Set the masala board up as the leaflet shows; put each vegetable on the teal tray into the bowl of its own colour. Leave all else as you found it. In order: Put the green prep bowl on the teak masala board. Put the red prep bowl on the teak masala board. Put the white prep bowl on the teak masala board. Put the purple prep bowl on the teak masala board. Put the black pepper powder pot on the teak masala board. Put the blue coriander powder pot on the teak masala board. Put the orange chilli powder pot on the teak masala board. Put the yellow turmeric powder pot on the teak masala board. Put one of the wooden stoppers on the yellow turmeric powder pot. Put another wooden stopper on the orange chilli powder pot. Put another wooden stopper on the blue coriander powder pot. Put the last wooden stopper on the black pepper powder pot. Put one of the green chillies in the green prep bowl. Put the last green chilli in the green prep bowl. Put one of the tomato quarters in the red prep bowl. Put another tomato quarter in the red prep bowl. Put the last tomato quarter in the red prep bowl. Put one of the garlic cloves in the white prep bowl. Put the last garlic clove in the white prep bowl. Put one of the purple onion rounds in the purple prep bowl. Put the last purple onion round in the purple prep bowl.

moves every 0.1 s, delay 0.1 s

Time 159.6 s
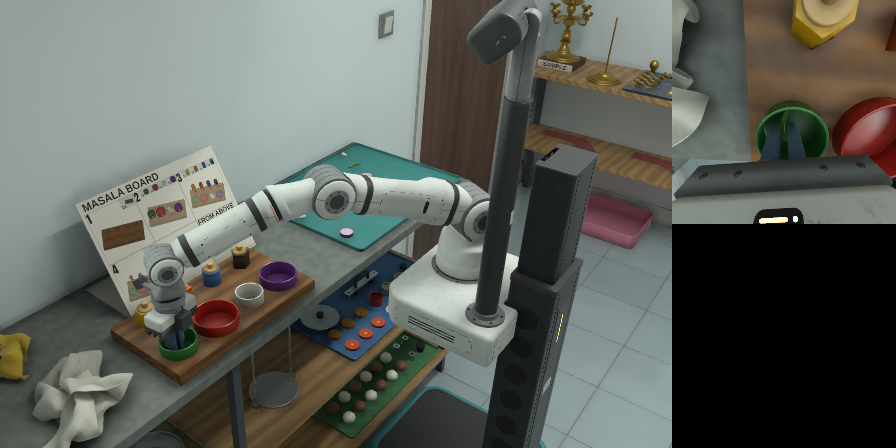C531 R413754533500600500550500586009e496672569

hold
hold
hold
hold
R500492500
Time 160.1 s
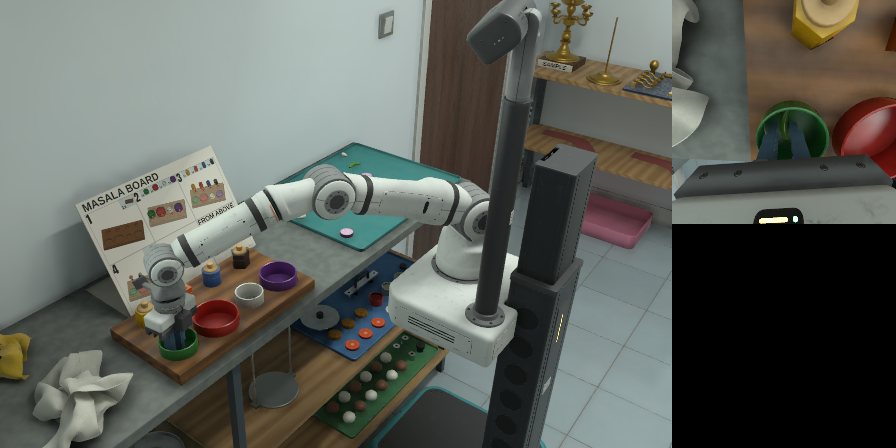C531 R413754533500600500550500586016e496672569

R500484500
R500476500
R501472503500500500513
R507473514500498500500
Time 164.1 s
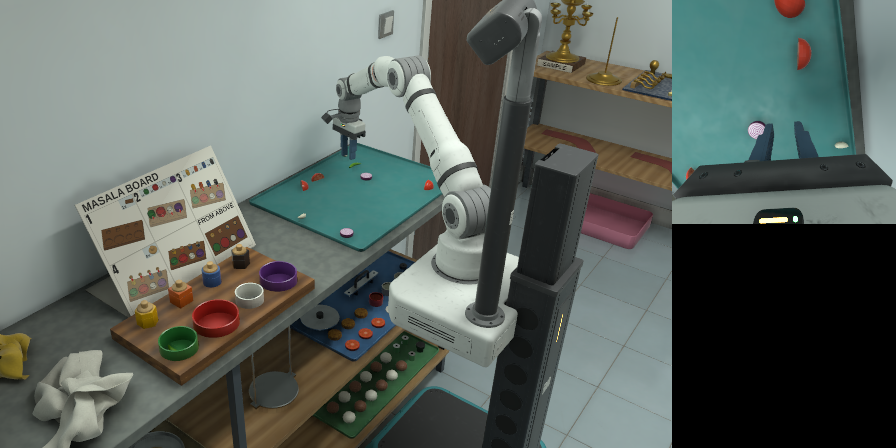C531 R513743761500600499436501577029e548647681

R511517535501498500500
R505515518
R502511507
R500506502
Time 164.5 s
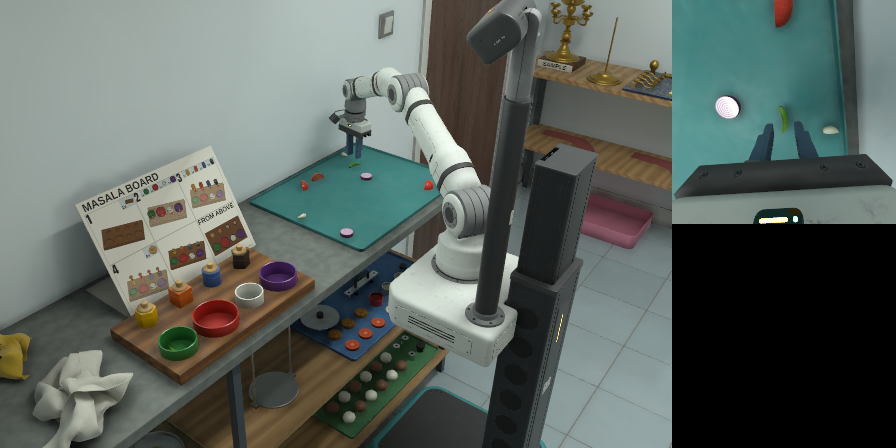C531 R517750774500600499433500575029e550661692

hold
hold
hold
hold
R500506500500499500500
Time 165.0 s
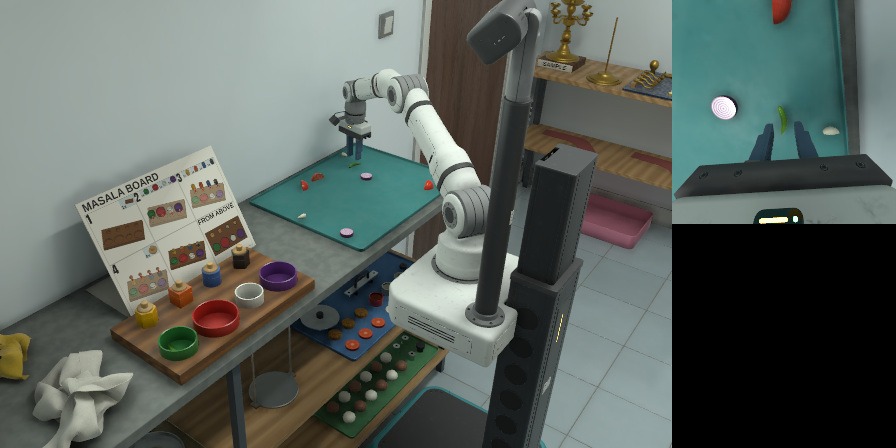C531 R517751774500600500433500575029e550662692

R500512500
R500516500
R500514500500500500497
R500511500
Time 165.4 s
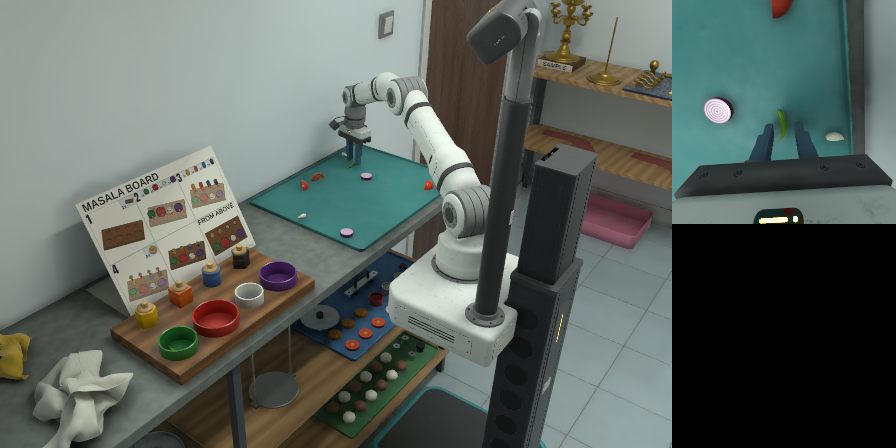C531 R517756774500600500433500574029e549664693

R500508500
R500504500500500500497
hold
R500499500500500500497
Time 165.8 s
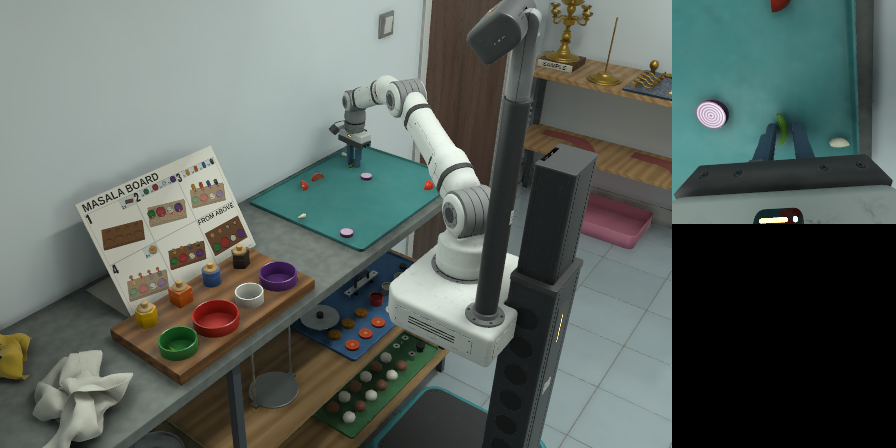C531 R517759774500600500433500574023e549666694

hold
R500500500500500500497
R500500500
R500500500500500500497
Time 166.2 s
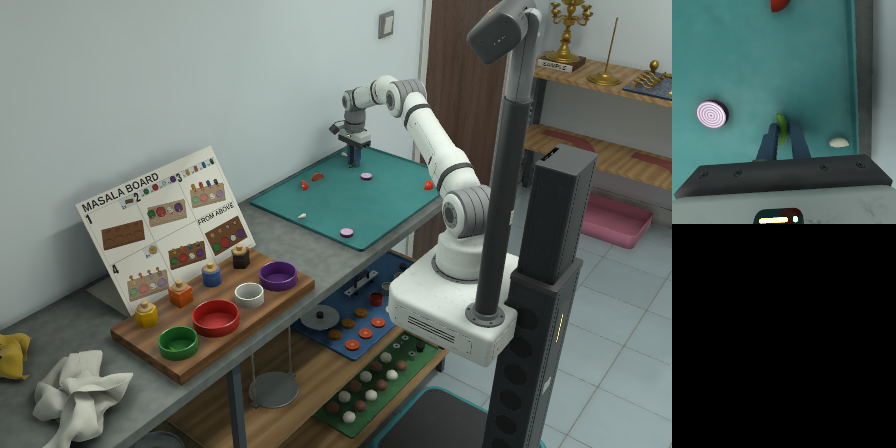C531 R517759774500600500433500574017e549666694

hold
R500500500500500500497
hold
R500499500500500500497
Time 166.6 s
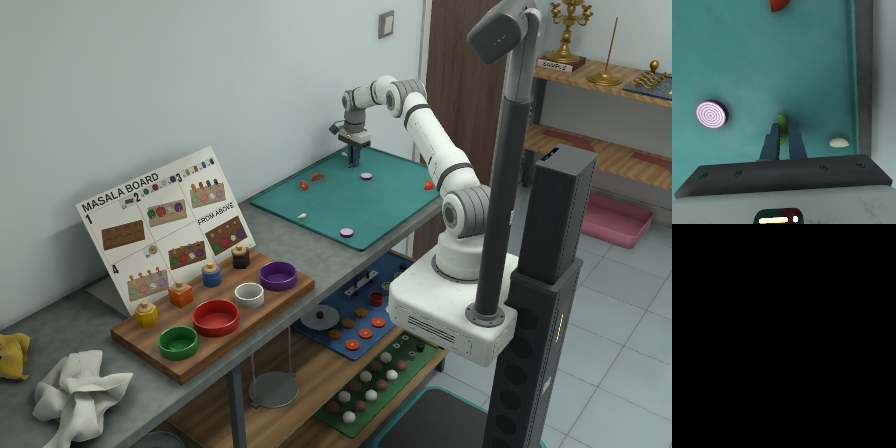C531 R517759774500600500433500574011e549666694

hold
hold
hold
R500495499
R500490498
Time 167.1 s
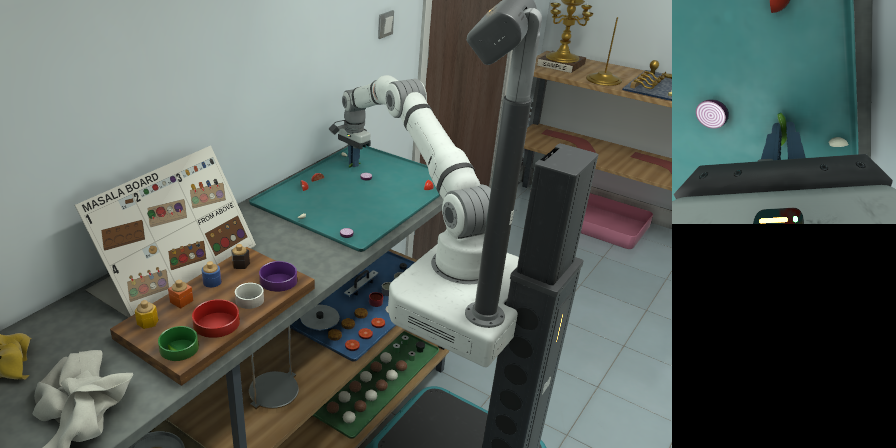C531 R517759774500600500433500574008e549666694

R497483491500501500500
R494480480500503500500
R488481462500505500500
R482483447500506500500
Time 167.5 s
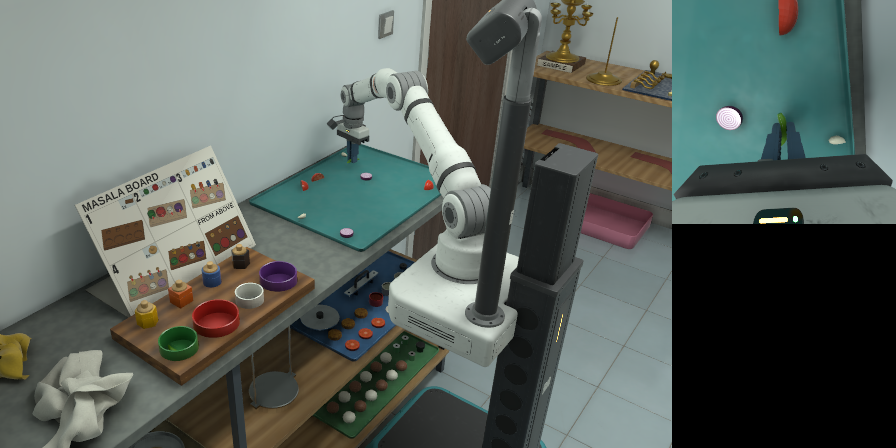C531 R515752769500600500435500576008e549660690

R479486438500508500500
R478490434500509500500
R478493433499510500500
R478494433499511500500
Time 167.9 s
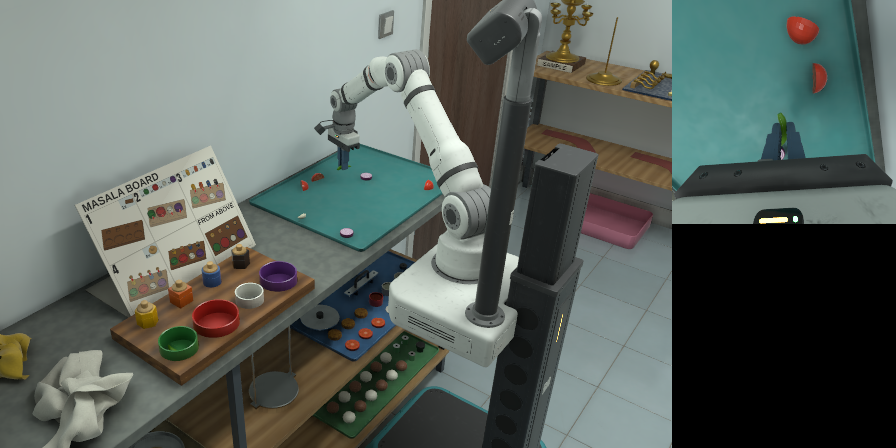C531 R506747742500600501444500583008e546641675

R478495433499512500500
R477495433499513500500
R477495433499513500500
R477495433500513500500
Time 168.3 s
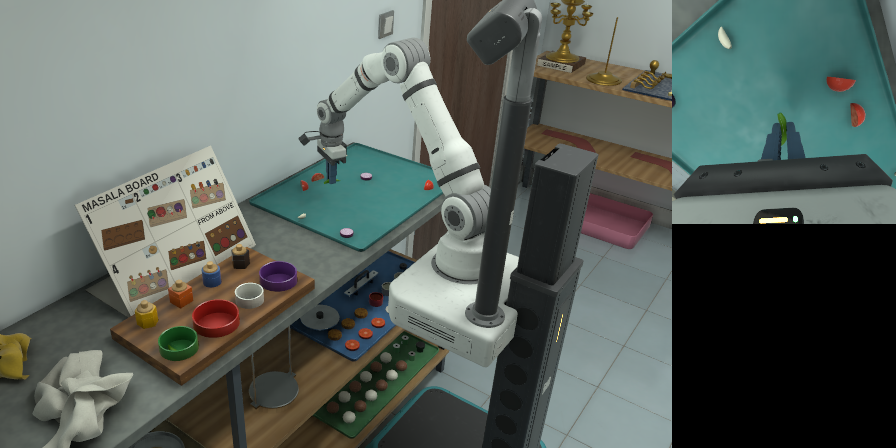C531 R497744714500600500460500592008e543629659

R477495433500514500500
R477495433499515500500
R476496434499515500500
R475496434499515500500
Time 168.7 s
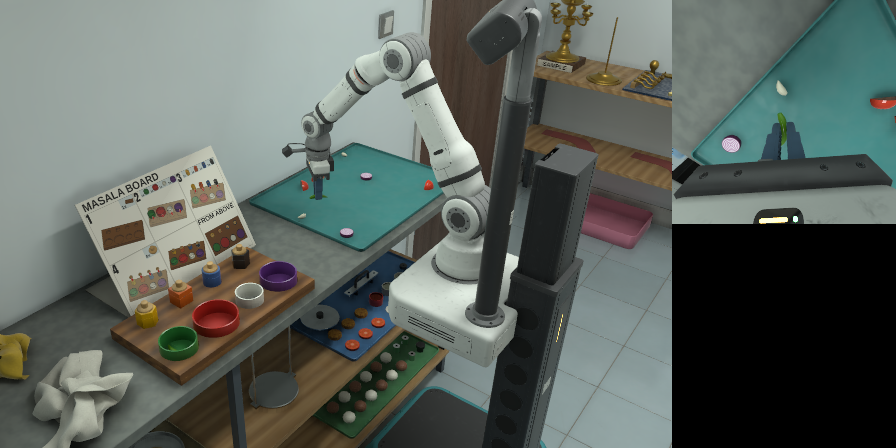C531 R487742685500600501480500598008e541622643

R474495434499515500500
R474495434499515500500
R473495434499515500500
R472495435499516500500
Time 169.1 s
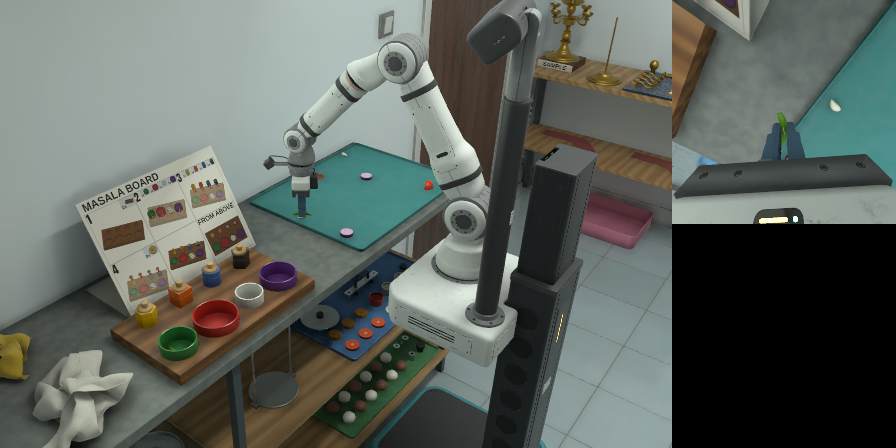C531 R477740657501600500503500600008e539618630

R470495435500516501500
R469495435500515501500
R469495435499515500500
R468495436499515500500
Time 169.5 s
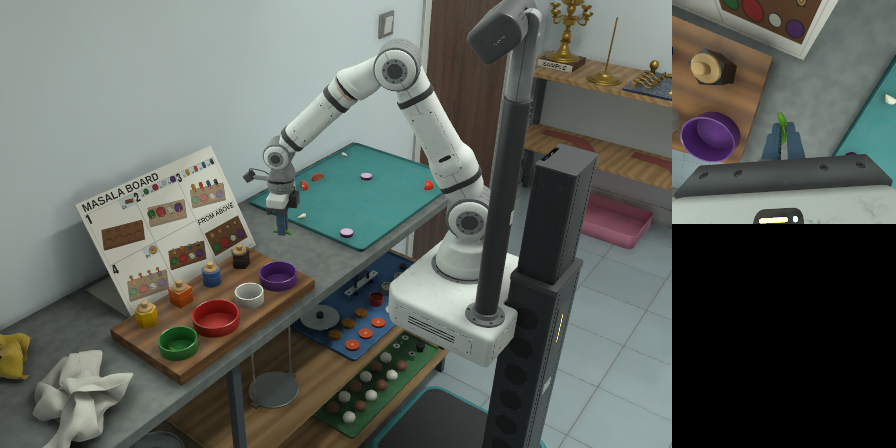C531 R464738630500600501525499597008e534618618

R468495437499515500500
R467495437499515500500
R466495437499514500500
R466496436499513501500
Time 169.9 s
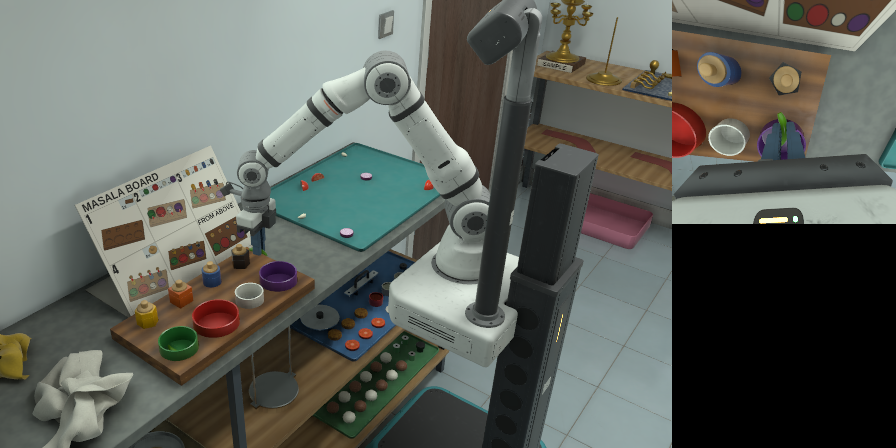C531 R451736603501600500546499589008e527622607

R466495436499513501500
R466495437499513500500
R466496437500512500500
R467497437500511501500
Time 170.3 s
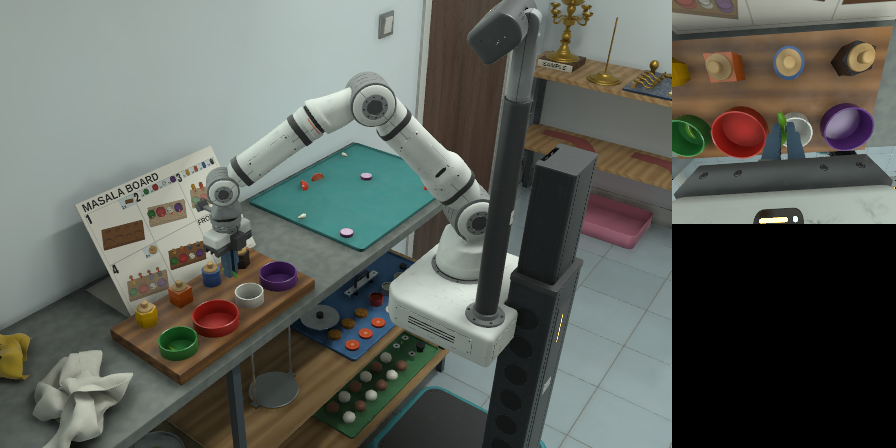C531 R437734577501600500562499579008e518630595

R468498437499510501500
R467502438499509500500
R468511440499508500500
R472519446500507501500
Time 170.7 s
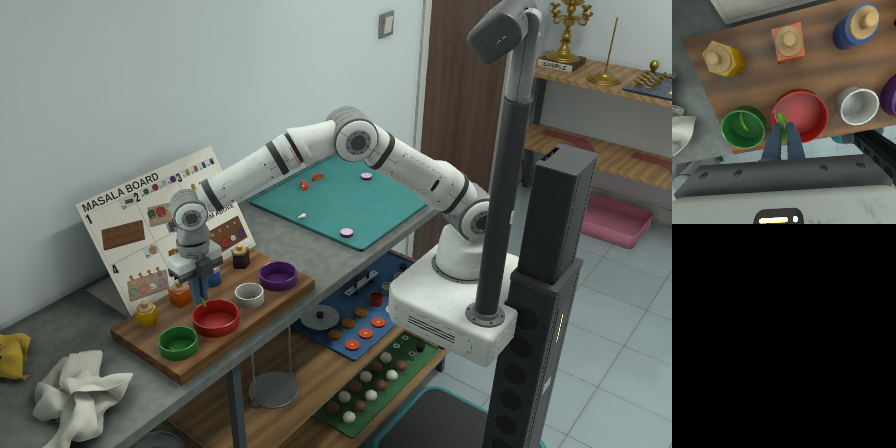C531 R423734550501600500573499569008e508644582

R481526464500505501500
R489531482
R495530494
R498524498
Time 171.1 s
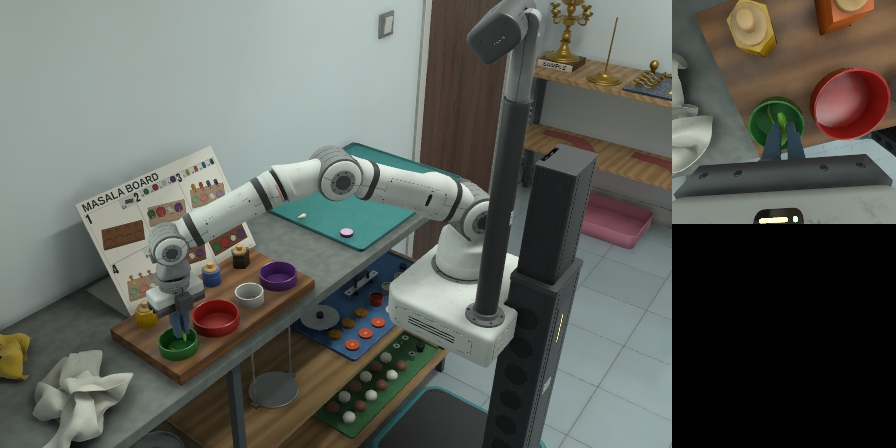C531 R416746537500600500577499564008e499662572

R500513500
hold
hold
hold
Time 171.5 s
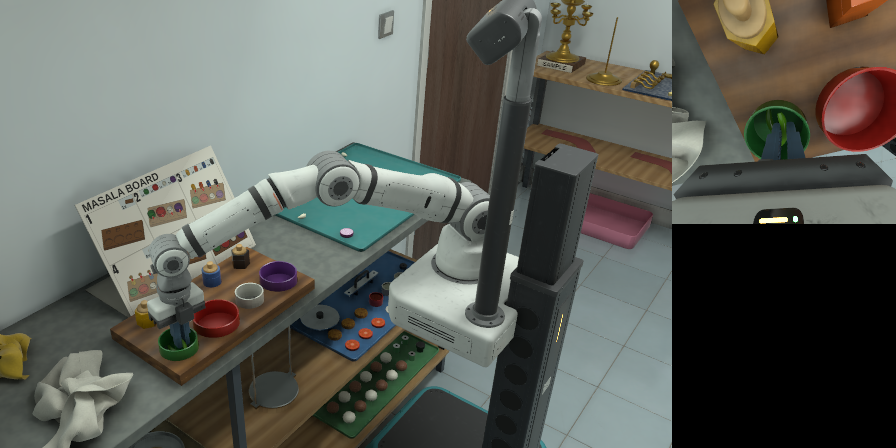C531 R416751537500600500576500564008e498665572

R500501500
R500502500
R500504500
R500505500
R500505500
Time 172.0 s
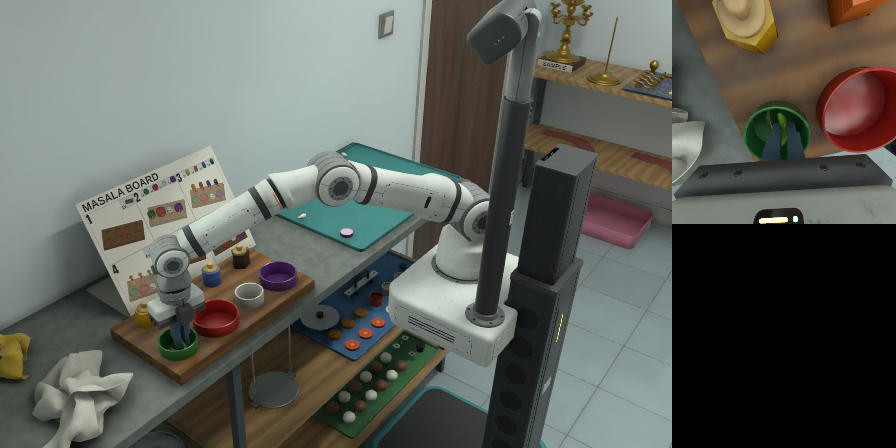C531 R416752537500600500576500564008e498665572

R500505500
R500505500
hold
hold
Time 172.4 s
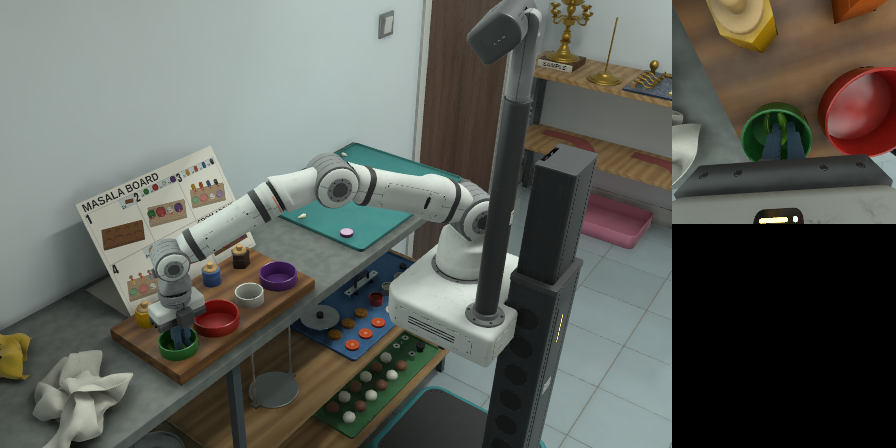C531 R416754537500600500576500564008e498666571

hold
hold
R500500500500500500507
hold
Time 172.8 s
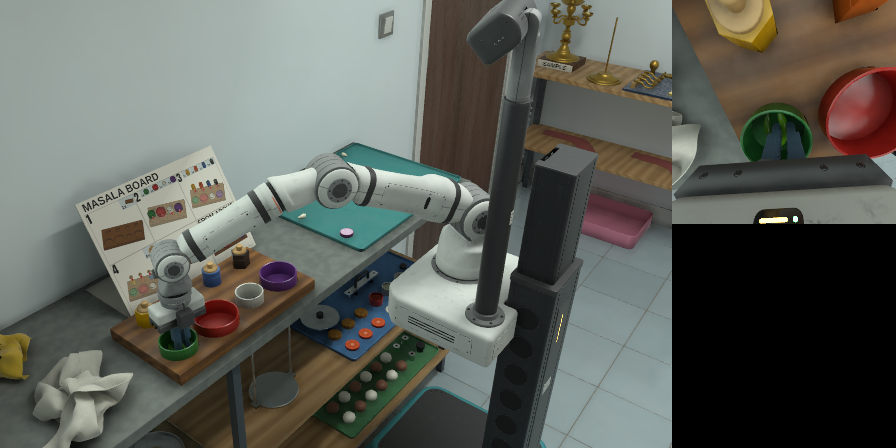C531 R416754537500600500576500564008e498666571

hold
hold
hold
hold
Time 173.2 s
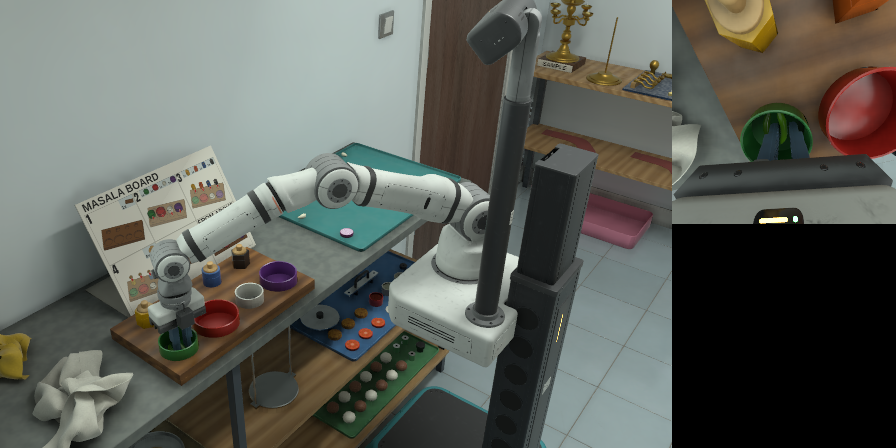C531 R416754537500600500576500564015e498667571

R500492500
R501484500
R501476500
R501471501500501500525
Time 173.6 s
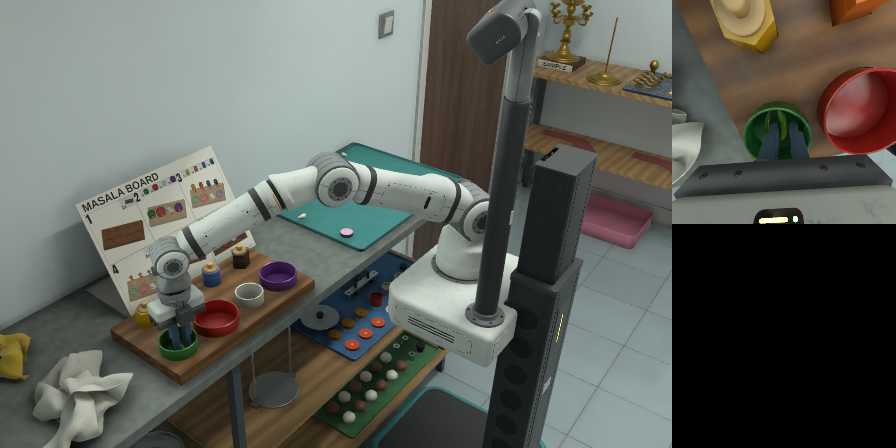C531 R416751537500600500576500564015e498665572

R502465507
R505462516500501500500
R510465533500502500500
R515472550500503499500
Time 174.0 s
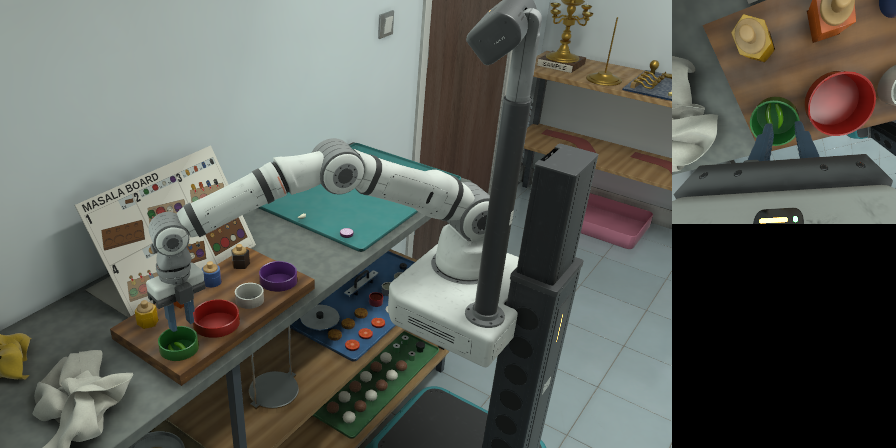C531 R417737540500600500577500564035e501657574

R518482561500503499500
R519491563500504500500
R520498563500504500500
R520501564500504500500
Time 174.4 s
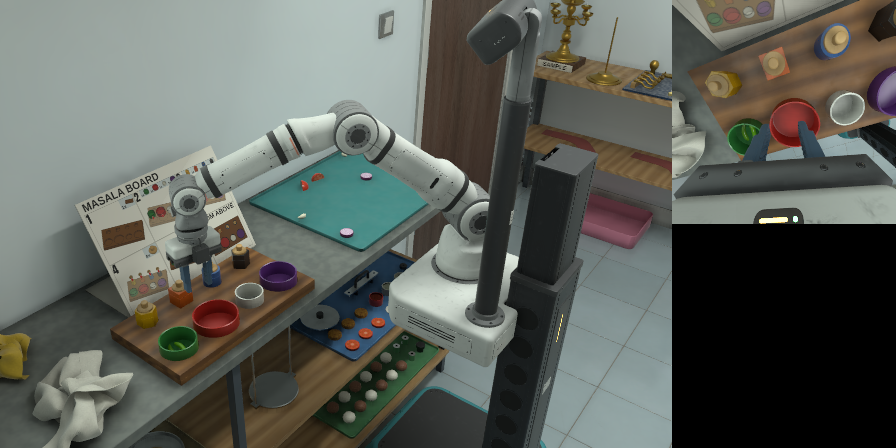C531 R424729563500600500580500560040e509640587

R520503565501504500500
R519503565501505499500
R519503564500505499500
R519504564500505500500
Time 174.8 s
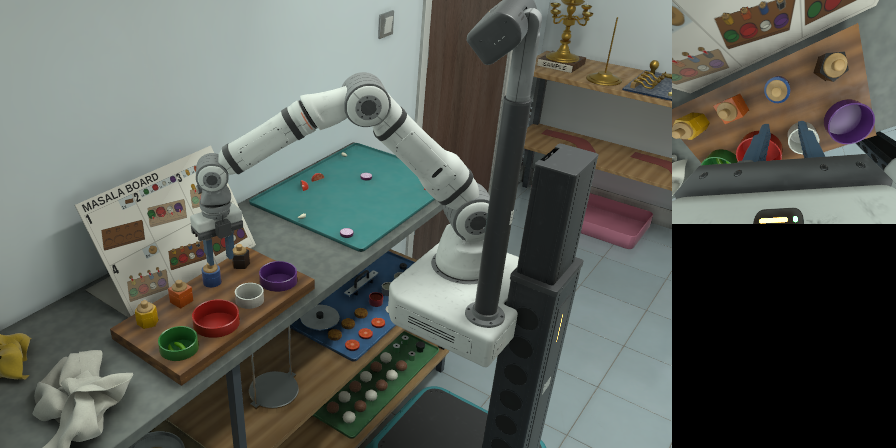C531 R433730591500600500584500555040e516631600

R520504564501505500500
R520504564501505500500
R519504564501505500500
R519503564501505500500
